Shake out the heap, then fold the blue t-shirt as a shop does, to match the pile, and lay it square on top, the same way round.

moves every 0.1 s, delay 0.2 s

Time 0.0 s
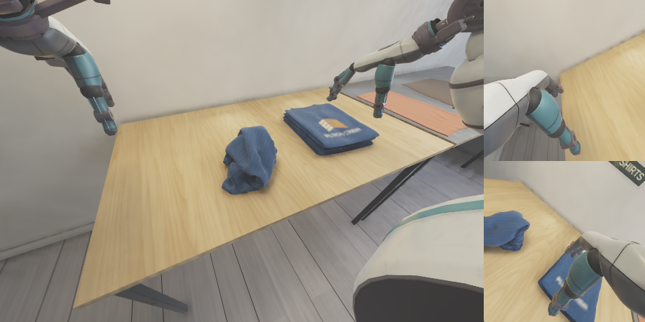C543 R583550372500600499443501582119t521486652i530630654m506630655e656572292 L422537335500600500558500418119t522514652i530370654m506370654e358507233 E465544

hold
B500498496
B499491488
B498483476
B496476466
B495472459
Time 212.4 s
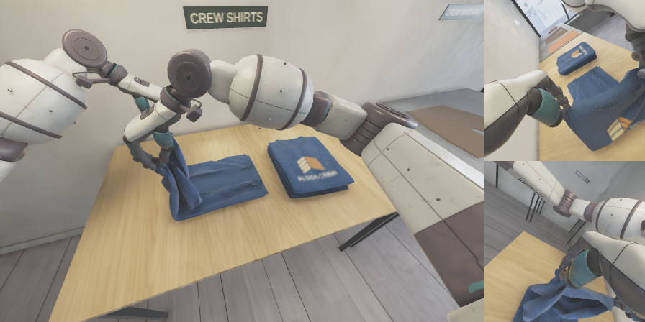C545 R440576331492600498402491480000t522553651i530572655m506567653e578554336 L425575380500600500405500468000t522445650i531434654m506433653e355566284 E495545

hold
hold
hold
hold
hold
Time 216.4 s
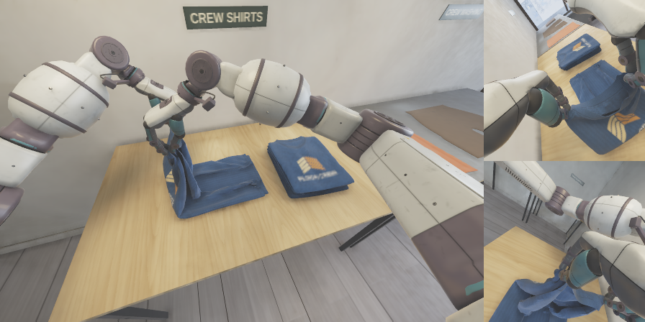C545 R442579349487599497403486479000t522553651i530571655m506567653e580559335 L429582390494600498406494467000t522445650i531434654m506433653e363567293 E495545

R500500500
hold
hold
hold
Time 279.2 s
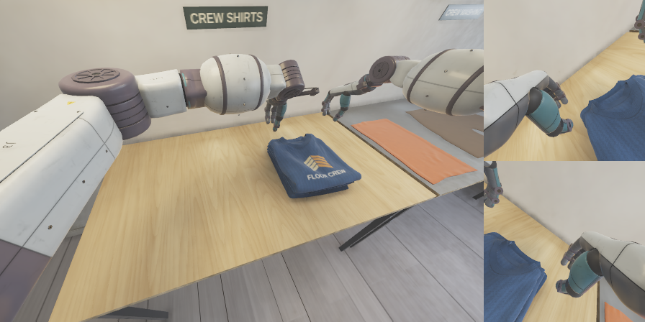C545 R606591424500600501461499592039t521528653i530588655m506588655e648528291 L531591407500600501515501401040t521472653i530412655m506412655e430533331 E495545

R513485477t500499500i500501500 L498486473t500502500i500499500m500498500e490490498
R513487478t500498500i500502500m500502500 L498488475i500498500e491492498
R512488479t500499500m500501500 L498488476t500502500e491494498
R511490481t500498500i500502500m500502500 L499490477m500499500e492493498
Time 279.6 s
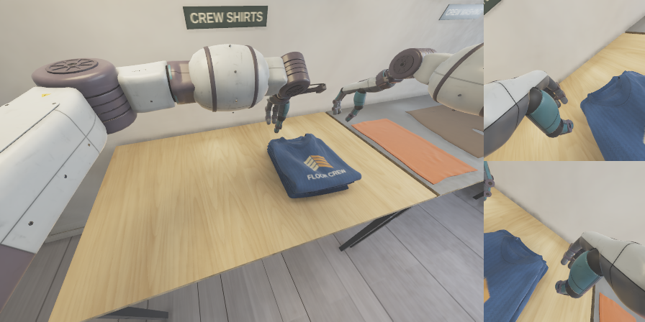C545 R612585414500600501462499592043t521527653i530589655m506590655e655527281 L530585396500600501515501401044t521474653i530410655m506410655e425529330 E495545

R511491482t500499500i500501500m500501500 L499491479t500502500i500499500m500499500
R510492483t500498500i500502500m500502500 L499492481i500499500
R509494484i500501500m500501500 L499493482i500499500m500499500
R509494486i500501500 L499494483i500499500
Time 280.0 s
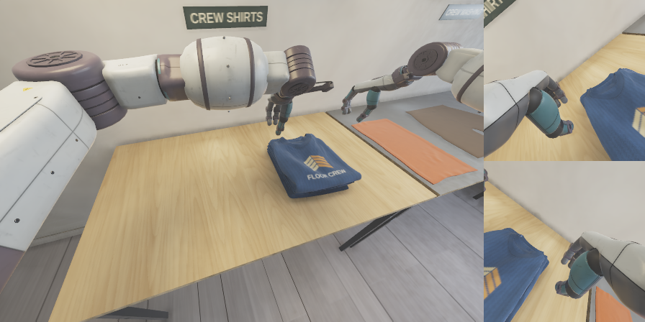C545 R617580404500600500461500592047t521525653i530592655m506592655e659527273 L530581385500600501515500401047t521476653i530408655m506408655e421526329 E495545

R508495487t500499500i500501500 L499495484t500501500i500499500m500499500
R507496488t500499500m500501500 L499496486
R506496489 L499496487i500499500m500499500e498494499
R506496489t500499500 L499496488
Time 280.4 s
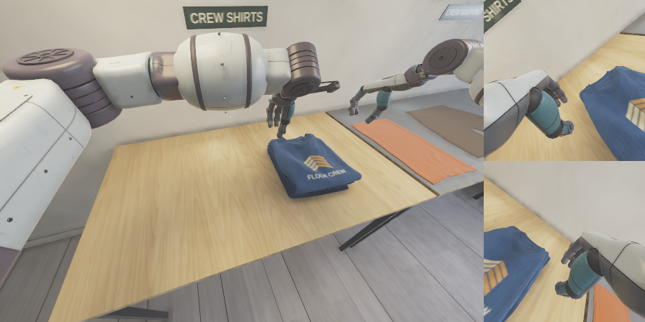C545 R620579399500600500461500592048t521524653i530593655m506592655e662528267 L529579379500600500515500401049t521476653i530408655m506408655e420526329 E495545

R506496490 L499497489
L500499494
R501500499
hold
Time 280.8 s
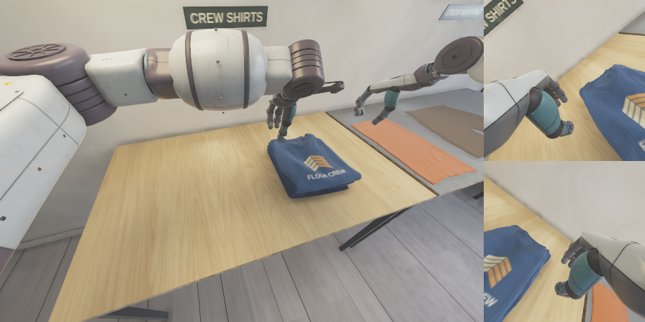C544 R622577395500600500461500592049t521523653i530593655m505593655e663529263 L529577375500600500515500401050t521477653i530407655m506407655e419524329 E495545

hold
R501505496500501499500t500499500i500501500m500501500 L500504499500499500500t500501500
R503509493500502499500 L500508497t500502500i500499500m500499500
R504512491500503500500t500498500i500502500m500502500 L500512497500498500500
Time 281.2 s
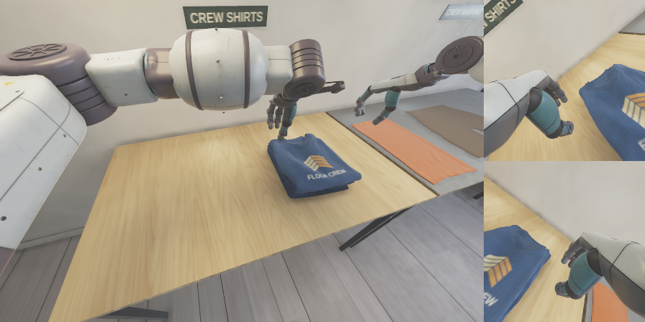C545 R622578395500600500462500593050t521523653i530593655m505593655e664529262 L529578375500600500515500401050t521477653i530407655m506407655e419524328 E495545

R503514491500503501500i500501500m500501500 L501514498500498500500i500499500m500498500
R504518489500504500500t500497500i500502500m500502500 L501517498500498500500i500499500
R504521488500505500500t500499500i500501500m500501500 L501519498500497500500t501502501i500498500e502507501
R504524487500505500500t500497500i500503500m500503500 L501523497500496500500m500499500e503509501
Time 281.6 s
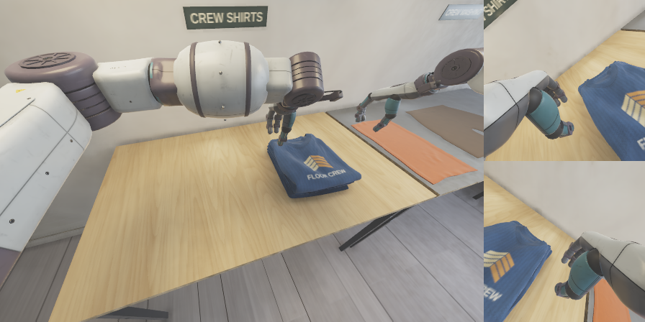C545 R624586390500600500468500595054t521521653i530595655m505595655e665531258 L529585373500600500519500402053t521478653i530406655m505405655e420528329 E495545

R504526486500506500500t501499500i500501500m500501499 L501525496500496500500t500501500e506513502
R503529486500507500500t501496500i500504500m500504499 L501529496500496500500t500501500i500498500m500498500e506516502
R503532487500507500500t500499500i500501500m500501500 L502530496500496500500i500499500e508517502
R501531489500507500500t500496500i500504500m500504500 L502530497500496500500t500502500i500498500m500498500e507516501
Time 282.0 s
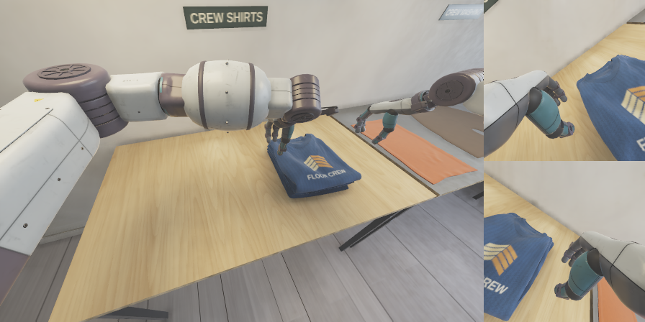C545 R625597384500600500477500597059t522518653i530598655m505598654e667534251 L530596372500600500525500403056t521480653i530404655m505404655e422533329 E495545

R500533489500507500500t500499500i500501500m500501500 L502532497500496500500e508518501
R499531492500506500500t500496500i500504500m500504500 L501530497500496500500t500503500i500498500m500498500e508516501
R498530493500505500500t500496500i500504500 L501528497500496500500t500502500
R497527495 L503525498
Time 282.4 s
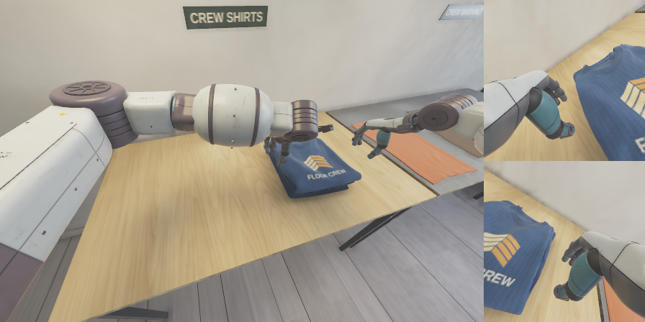C545 R625611380500600500487500599065t521515653i530601655m505601654e668536248 L530610370500600500531500405061t521482653i530402655m505402655e425541330 E495545

R497524496500501500500 L503524498
R497520498 L503520500
R498517498 L503517500
R498515498 L503514500e505505500
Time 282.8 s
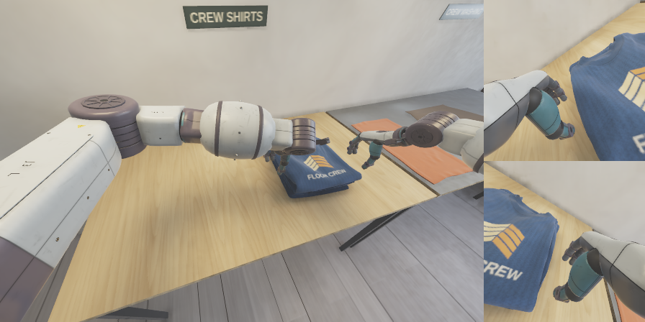C545 R624621378500600500488500599070t521513653i530603655m505603654e668537249 L532620370500600500532500405062t521483653i530401655m505401655e427547330 E495545

R498513498 L503512500
R498507499 L503507500
R498502499 L502503500
R497499499 L503500501
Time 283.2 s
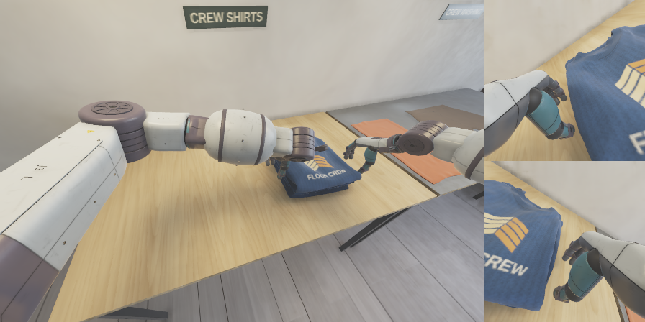C545 R623626377500600500488500599070t521513653i530603655m505603654e668538250 L533624370500600500532500405062t521483653i530401655m505401655e429550330 E495545

R497500499 L503499501
R496500499 L504500501
R495500499 L505500501
R494500499 L505500501
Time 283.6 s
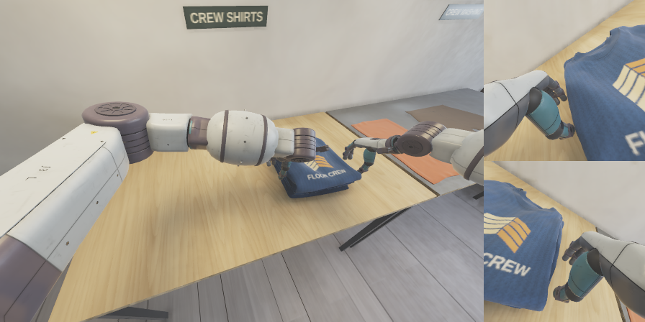C545 R621626377500600500488500599070t521513653i530603655m505603654e668538250 L535624371500600500532500405062t521483653i530401655m505401655e430550330 E495545

R494501499 L505500501
R494501499 L506500501
R493500498 L507500502
R493500498 L507500502
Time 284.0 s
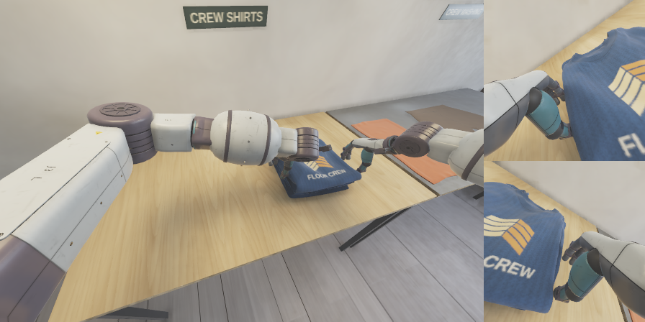C545 R619626377500600500489500599070t521513653i530603655m505603654e667538250 L537624371500600500532500405062t521483653i530401655m505401655e432550330 E495545

R494500499 L506500501
R494500499 L505500501
R495501499 L505501501
R496501499 L505501501i500499500
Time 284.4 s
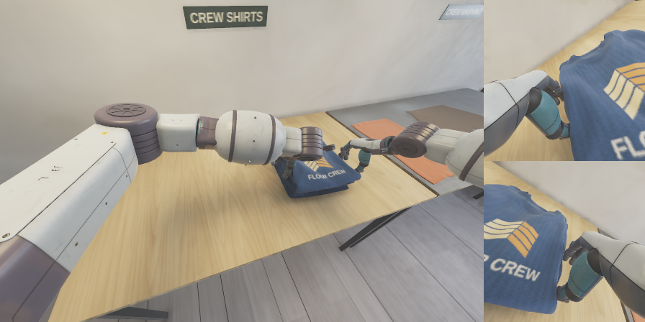C545 R616626376500600500488500599070t521513653i530603655m505603654e667538251 L540624372500600500532500405062t521483653i530401655m505401655e435551330 E495545

R497500499 L505501501e505497501
R497500499e500496503 L505501501i501499500
R497501500e499496503
L503501500t502501500
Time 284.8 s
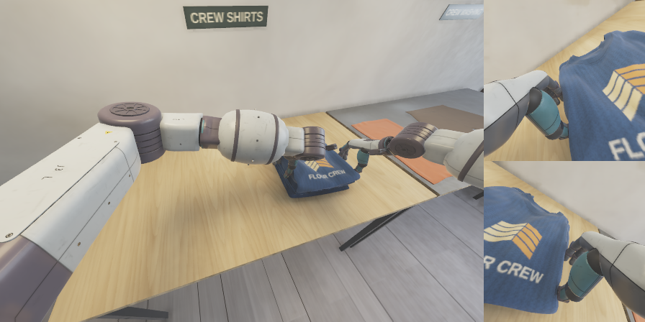C544 R615626376501600500489500599070t521513653i529604655m505603654e667537251 L541624372500600500533500405062t520483653i528401654m505401655e437550331 E495545

Lt503501500i502500500
R498501500
Ri501499500
Lt503501500i502500501
R502500501 L500501500
R507500502 L495502499t503501500i502500500
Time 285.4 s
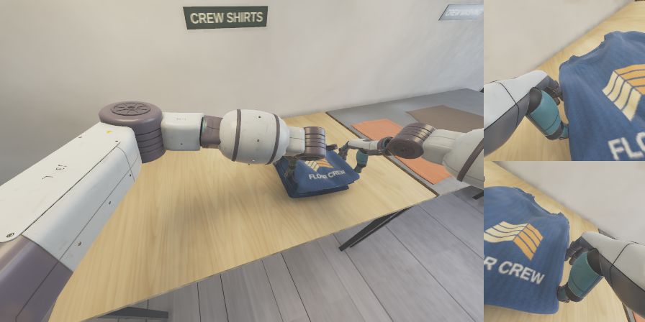C544 R615626376501600500489500599070t521513653i529603655m505603654e667537252 L541624372500600500533500405062t521483653i529400655m505401655e437550331 E495545

R511500503 L490502498500501500500i502500500
R513500503 L487501497t500501500i500500499
R513499503 L486500497t498500500i499500500
R513499503 L487500497500501500500
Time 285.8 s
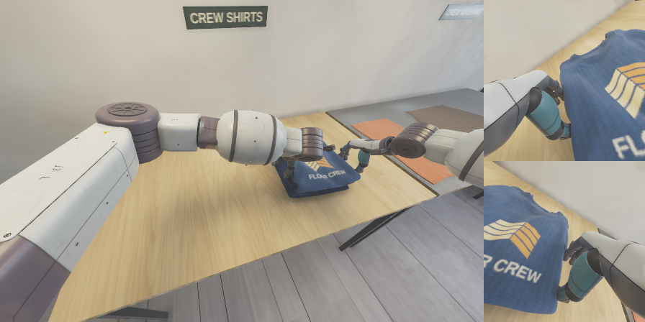C545 R619626377500600500488500599070t521513653i530603655m505603654e667537251 L537624371500600500532500405063t523484653i532401655m505401655e433550330 E495545

R512498503i500501500m500501500 L488498497m500499500
R511495503 L489495497
R509488503t500499500i500502500m500502500 L490489497t500501500i499499500m500499500e490489500
R509479503 L490480498
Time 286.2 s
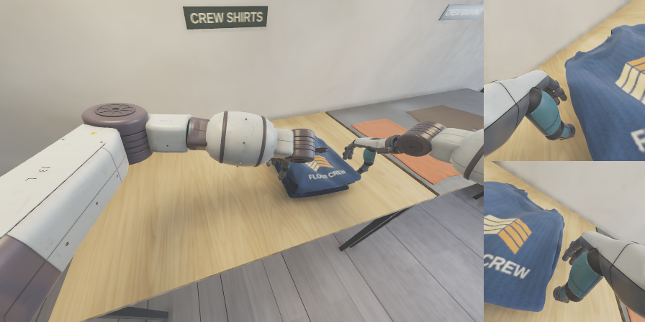C545 R624625378500600500488500599070t521513653i530603655m505603654e668537250 L532624370500600500531500405063t522484653i530401655m505400655e427550329 E495545

R508473502t500498500i500502500m501502500 L491474498t500502500i500498500m500498500
R506470502 L493471497i500498500
R505471503t500497500i500503500m500503500 L495472497t500503500i500497500m500497500e495483500
R504472503t500497500m500503500 L496473498t500504500i500496500m500496500
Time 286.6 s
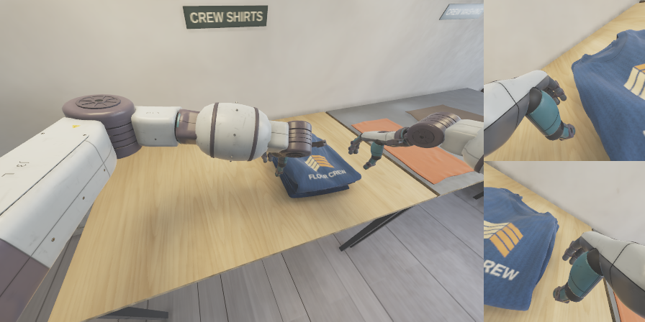C545 R627614379500600500489500599074t521511653i530605655m506605654e668536247 L528613369501600501531500405066t521485653i530399655m505399655e423544329 E495545

R504472504t500497500i500503500 L497473499t500503500i500498500m500497500
R503472504t501496500i500503500m500503500 L497473498t500505500i500495500m500495500
R502471505 L497472498t500502500i500498500m501498500e496483499
R501472505t500496500i500504500m500504500 L498473498t500505500i500495500m501495500e497482499
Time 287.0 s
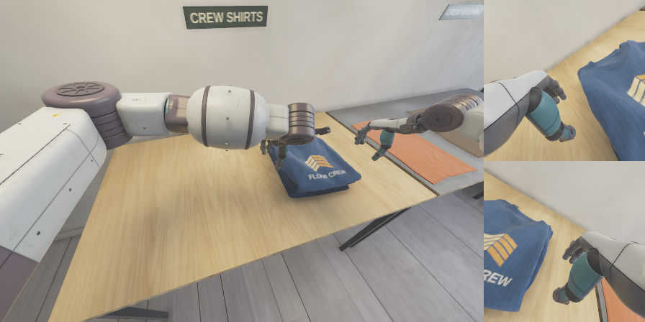C545 R629601381500600500489500599080t521508653i530609655m506608654e668535246 L526601368500600500531500405074t521489653i530395655m505395655e420537329 E495545

R500473505i500502500 L499474498t500502500i500498500m500498500e500485500
R499477504t500496500i500504500m500504500 L499477498t500505500i500495500m500495500e500489500
R500477505m500502500 L499478499t500502500i500498500m500498500e498487499
R499477506t500496500i500504500m500503500 L500479499t500505500i500495500m500495500
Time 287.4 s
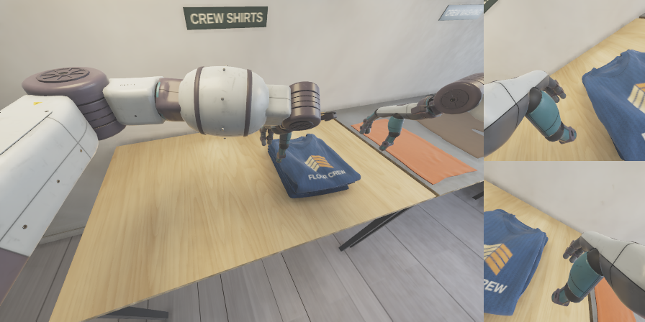C545 R629591382500600500489500599087t521504653i530611655m506612654e668534248 L526591367500600500531500405081t521492653i530391655m506391655e419531329 E495545

R498482504 L500482498t500502500i500498500m500498500
R499484504t500497500i499502500m500503500 L500484498t500505500i500495500m500495500
R499485504t500498500i499502500m500503500 L500485498t500503500i500498500m500498500
R499487504 L501487499t500505500i500496500m500496500
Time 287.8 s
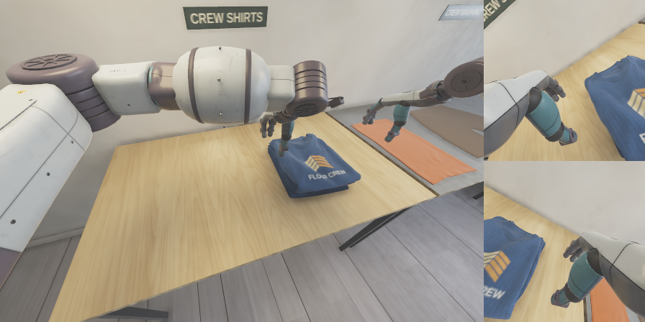C545 R629582385500600500489500599094t521500653i530615655m506615654e668532250 L526582366501600500531500405089t521496653i530387655m506387655e419526329 E495545

R498488503t500499500i500502500m500502500 L501488499t500503500
R498489503t500499500 L501490499t500503500i500497500m500497500
R499492502 L500493499
R500496501 L500497499
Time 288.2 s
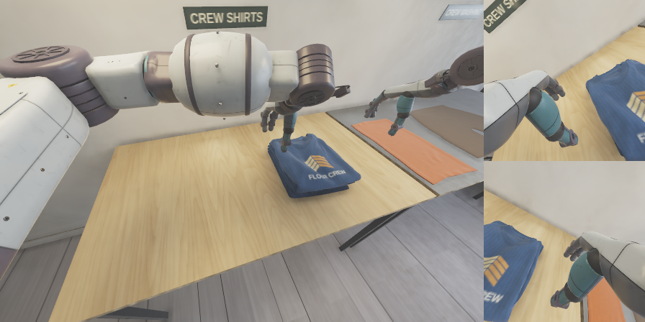C545 R628576386500600500489500599099t521498653i530618655m506618654e667532252 L526576365500600500531500405099t521502653i530383655m506383655e419524329 E495545

hold
hold
hold
hold
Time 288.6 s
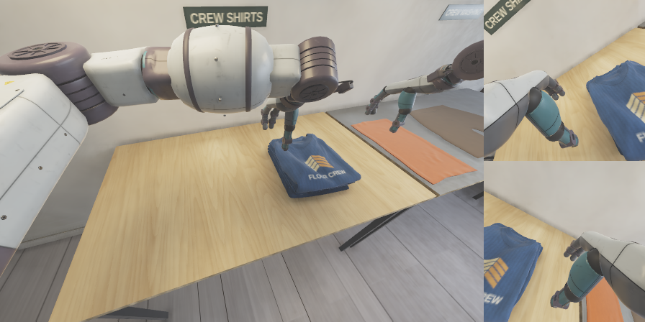C545 R628575387500600500489500599100t521498653i530618655m506618654e667531252 L526575365500600500531500405101t521503653i530382655m506382655e420524328 E495545

hold
hold
hold
hold
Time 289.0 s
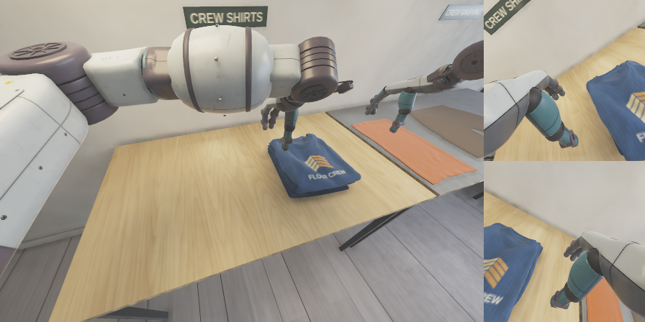C545 R628575387500600500489500599100t521498653i530618655m506618654e667531252 L526575365500600500531500405101t521503653i530382655m506382655e420524328 E495545

hold
hold
hold
hold
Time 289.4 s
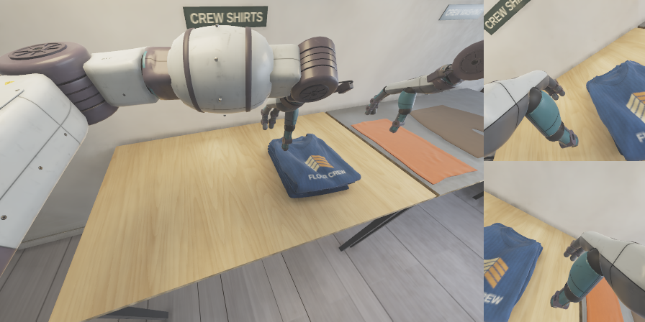C545 R628575386500600500489500599100t521498653i530618655m506618654e667531252 L526575365500600500531500405101t521503653i530382655m506382655e420524328 E495545

done
